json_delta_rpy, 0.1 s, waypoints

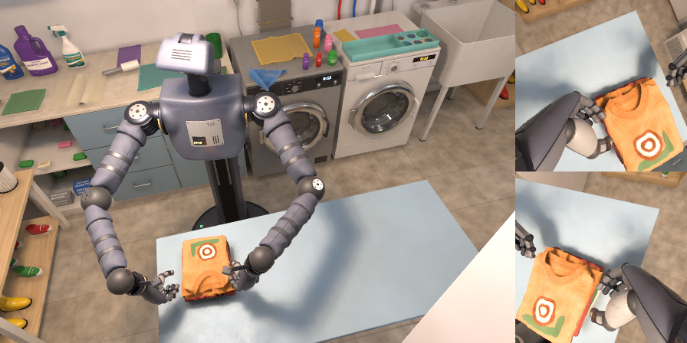R 558 -128 128, -75 34 -56, 63 14 -76, 33, tips 14 23 124, 21 71 125, 4 71 125, -13 71 122, -27 73 109. L 539 71 128, -67 -49 -56, -65 1 76, 33, tips 15 -23 124, 21 -71 126, 4 -71 125, -13 -71 122, -28 -73 109. Base. Camera 1072 203 1237, -66 -2 -75, 4 100 -6

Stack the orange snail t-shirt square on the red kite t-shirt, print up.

{"right": {"position": {"x": 4.6, "y": -11.5, "z": 3.1}, "rotation": {"roll": 0.1, "pitch": -0.6, "yaw": 0.0}, "thumb": {"thumb_x": 0.3, "thumb_y": 0.9, "thumb_z": 0.1}, "index": {"index_x": 0.0, "index_y": 0.2, "index_z": 0.0}, "middle": {"middle_x": 0.0, "middle_y": 0.1, "middle_z": 0.0}, "ring": {"ring_x": 0.1, "ring_y": -0.9, "ring_z": -0.1}, "little": {"little_x": 0.2, "little_y": -1.6, "little_z": 0.1}}, "left": {"position": {"x": 2.7, "y": 12.1, "z": 3.1}, "rotation": {"roll": 0.1, "pitch": -0.6, "yaw": 0.0}, "thumb": {"thumb_x": 0.1, "thumb_y": -1.3, "thumb_z": 0.0}, "index": {"index_x": 0.0, "index_y": 0.3, "index_z": 0.0}, "middle": {"middle_x": 0.0, "middle_y": 0.3, "middle_z": 0.0}, "ring": {"ring_x": 0.1, "ring_y": 0.9, "ring_z": -0.1}, "little": {"little_x": 0.1, "little_y": 0.4, "little_z": 0.0}}}
